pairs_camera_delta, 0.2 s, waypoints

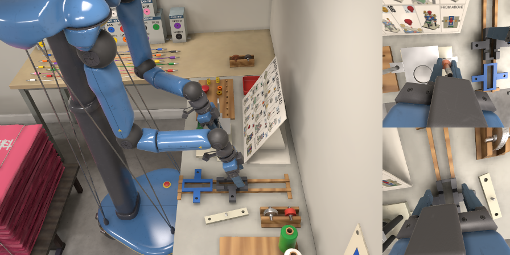R 189 187 1367, 42 66 62, -5 70 -71, 74. L 113 16 1477, 48 71 51, -30 69 -66, 21. Base. Camera 1175, -9 -71 -69

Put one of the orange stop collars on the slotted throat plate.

R: position x=+0 y=+0 z=+0 rotation rx=+0.2 ry=+0.1 rz=+0.2 | L: position x=+0 y=+6 z=+8 rotation rx=-0.1 ry=-0.4 rz=-0.4 grip=-10 | base forward=+0 left=+0 turn_left=+0.0
